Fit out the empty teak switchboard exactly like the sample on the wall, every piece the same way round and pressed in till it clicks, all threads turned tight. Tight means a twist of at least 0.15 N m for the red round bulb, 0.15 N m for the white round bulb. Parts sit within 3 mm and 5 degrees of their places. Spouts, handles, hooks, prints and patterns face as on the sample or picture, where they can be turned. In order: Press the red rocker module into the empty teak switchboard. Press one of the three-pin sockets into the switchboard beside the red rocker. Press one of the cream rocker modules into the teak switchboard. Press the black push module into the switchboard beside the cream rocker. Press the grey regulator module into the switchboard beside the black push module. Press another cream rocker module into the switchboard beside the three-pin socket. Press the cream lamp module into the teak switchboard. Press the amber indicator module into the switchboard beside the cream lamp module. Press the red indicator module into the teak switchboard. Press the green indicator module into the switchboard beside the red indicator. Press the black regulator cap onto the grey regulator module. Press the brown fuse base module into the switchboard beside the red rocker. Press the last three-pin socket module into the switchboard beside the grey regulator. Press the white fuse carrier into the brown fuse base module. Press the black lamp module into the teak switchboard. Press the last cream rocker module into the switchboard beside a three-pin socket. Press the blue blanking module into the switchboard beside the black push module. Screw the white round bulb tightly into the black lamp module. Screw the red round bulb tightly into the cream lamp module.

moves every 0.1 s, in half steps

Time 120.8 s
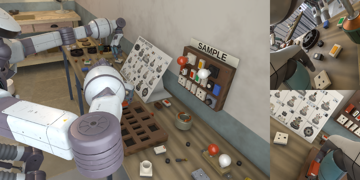C533 R491653454500600500589500546025t522527653i522588654m509556578e483588327 L472657616528595489535500594035t521481653i522404655m508446593e386608577

R505506498
R503508497
R501510498
R500512500
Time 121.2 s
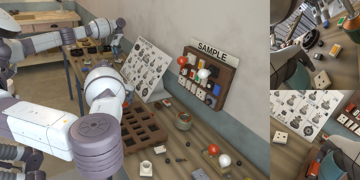C533 R492654454500600500589500546025t522527653i522588654m509556578e483589326 L472657616528595489535500594035t521481653i522404655m508446593e386608577

R500512500
R500512500
R500510500t501511498i501490498
R500506500t500504500i500497500
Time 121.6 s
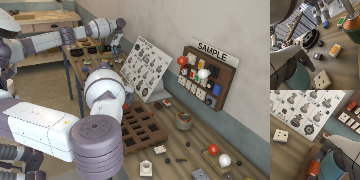C533 R492656454500600500589500546025t522527653i522588654m509556578e484590326 L472657616528595489535500594035t521481653i522404655m508446593e386608577

Rt499500500i500501500
Rt500499500
Ri500501500
Rt500499500i500502500
